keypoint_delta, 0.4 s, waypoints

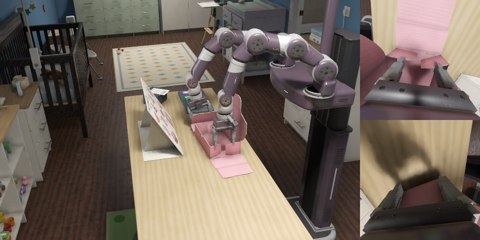R 85 904 1741, 23 97 3, 96 -24 17, 93. L 171 880 1444, -1 100 -1, -97 -1 -24, 77. Base. Camera 961, -2 47 89, 100 4 0

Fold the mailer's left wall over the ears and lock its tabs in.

R500493496497502494506499493 L500510499499502501508499503 B500500500
